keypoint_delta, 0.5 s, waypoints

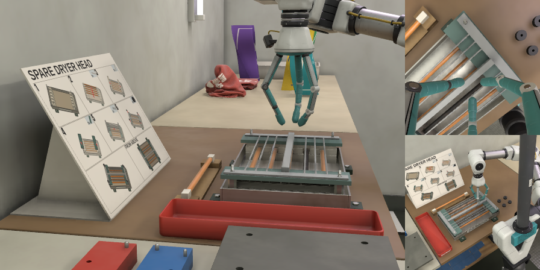R 199 221 1181, 1 100 0, 99 -1 12, 33, tips 0 -23 199, 20 11 199, -20 12 199. Camera 325, 0 21 98, 100 0 0

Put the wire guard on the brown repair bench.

R478502411503500515493501484t500500500i499500500m500500500
